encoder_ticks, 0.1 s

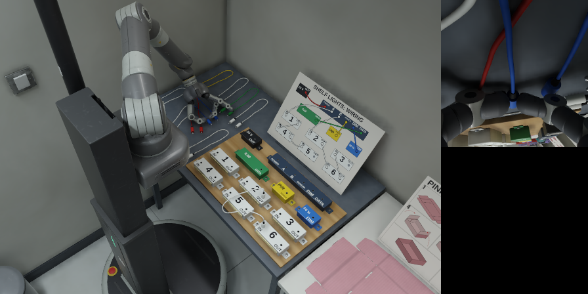R joints -63 73 -24 88 -19 61 49, 462 215 834, 0 -65 -76, 97 -18 16, 6, tips 0 -17 158, 30 115 165, 0 12 161, -30 108 169. Torso joints 907. Base. Camera -326 -817 2187, 41 50 -76, 77 -64 0
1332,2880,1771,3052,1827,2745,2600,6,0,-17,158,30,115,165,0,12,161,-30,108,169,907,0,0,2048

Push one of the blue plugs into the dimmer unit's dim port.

1331,2855,1768,3068,1819,2759,2584,0,0,-6,152,30,108,169,0,-6,150,-30,106,171,907,0,0,2048
